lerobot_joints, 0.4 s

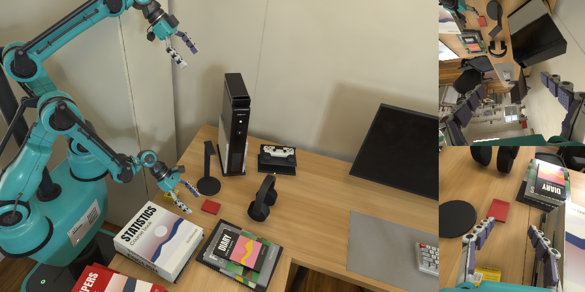R joints -53 40 156 -38 64 61, 486 199 62, 71 2 -71, 3 -100 0, 76. L joints 50 -16 63 34 62 128, 392 416 564, 68 4 -73, -11 99 -5, 116. Torso joints 57. Camera 825 -542 1096, -23 71 -67, 94 34 5
{"right_j1.pos": -53.4, "right_j2.pos": 39.6, "right_j3.pos": 155.6, "right_j4.pos": -38.2, "right_j5.pos": 63.8, "right_j6.pos": 60.7, "right_grip.pos": 66, "left_j1.pos": 50.4, "left_j2.pos": -16.2, "left_j3.pos": 63.5, "left_j4.pos": 34.2, "left_j5.pos": 62.4, "left_j6.pos": 128.1, "left_grip.pos": 100, "t1.pos": 56.5}

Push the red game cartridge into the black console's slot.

{"right_j1.pos": -53.1, "right_j2.pos": 40.6, "right_j3.pos": 152.1, "right_j4.pos": -36.6, "right_j5.pos": 65.0, "right_j6.pos": 60.6, "right_grip.pos": 66, "left_j1.pos": 50.4, "left_j2.pos": -16.2, "left_j3.pos": 63.5, "left_j4.pos": 34.2, "left_j5.pos": 62.4, "left_j6.pos": 128.1, "left_grip.pos": 100, "t1.pos": 56.5}
